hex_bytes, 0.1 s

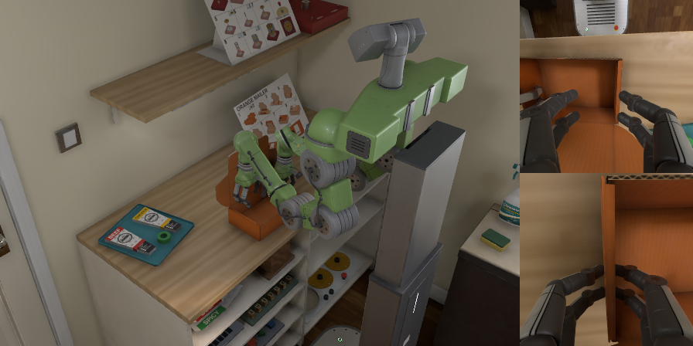R 87 1322 1705, -4 100 -4, -68 -6 -73, 4, tips 19 -8 141, 18 12 143, -18 12 143, -18 -7 141. L -37 1208 1521, 5 100 5, -68 7 -73, 58, tips 18 25 146, 18 -49 147, -18 -49 147, -18 25 147. Base. Camera 1357, 0 58 81, 100 0 0

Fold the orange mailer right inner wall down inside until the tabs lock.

800800800800800800FFB8007CC81A80084E81A80084E81B8007A682D80080080080080080075D80081A8008007E68008007ED800800813800800800800
